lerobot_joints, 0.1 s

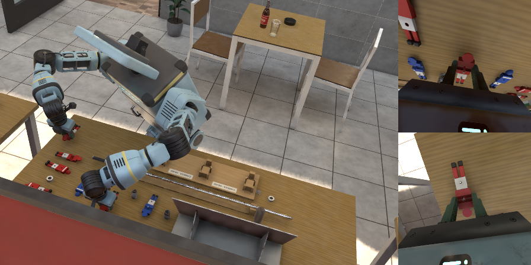R joints 129 23 -99 98 -69 96 -133, 440 -103 48, -30 -15 -94, -45 89 0, 33. L joints -31 139 42 79 -47 82 -135, 530 337 46, -30 -15 -94, 43 -90 1, 33. Torso joints 357. Base. Camera 1036 1188 1274, -58 -50 -65, -72 68 12
{"right_j1.pos": 128.5, "right_j2.pos": 23.5, "right_j3.pos": -98.9, "right_j4.pos": 98.1, "right_j5.pos": -69.4, "right_j6.pos": 96.5, "right_j7.pos": -133.1, "right_grip.pos": 30, "left_j1.pos": -31.1, "left_j2.pos": 138.6, "left_j3.pos": 41.9, "left_j4.pos": 78.8, "left_j5.pos": -47.0, "left_j6.pos": 81.8, "left_j7.pos": -135.5, "left_grip.pos": 30, "t1.pos": 356.7, "forward.pos": 0.0, "left.pos": 0.0, "turn_left.pos": 0.0}

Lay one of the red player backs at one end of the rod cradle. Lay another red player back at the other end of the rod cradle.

{"right_j1.pos": 132.0, "right_j2.pos": 27.4, "right_j3.pos": -96.7, "right_j4.pos": 103.4, "right_j5.pos": -63.1, "right_j6.pos": 93.4, "right_j7.pos": -112.9, "right_grip.pos": 0, "left_j1.pos": -28.4, "left_j2.pos": 137.7, "left_j3.pos": 47.2, "left_j4.pos": 85.2, "left_j5.pos": -53.2, "left_j6.pos": 88.1, "left_j7.pos": -144.2, "left_grip.pos": 0, "t1.pos": 356.3, "forward.pos": -0.2, "left.pos": 0.0, "turn_left.pos": 0.0}
